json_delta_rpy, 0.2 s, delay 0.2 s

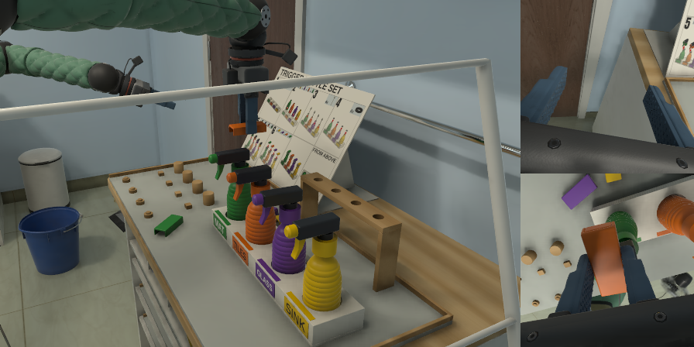R 836 -67 231, 0 0 -100, 25 -97 1, 28. L 647 503 148, 91 10 -40, 12 -99 1, 78. Base. Camera 751 -970 498, 11 92 -38, 99 -12 0

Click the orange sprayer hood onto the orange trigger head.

{"right": {"position": {"x": -1.2, "y": -23.0, "z": -12.0}, "rotation": {"roll": -0.3, "pitch": 0.0, "yaw": 1.8}, "grip": 0.00}, "left": {"position": {"x": 0.0, "y": -1.0, "z": 0.5}}}
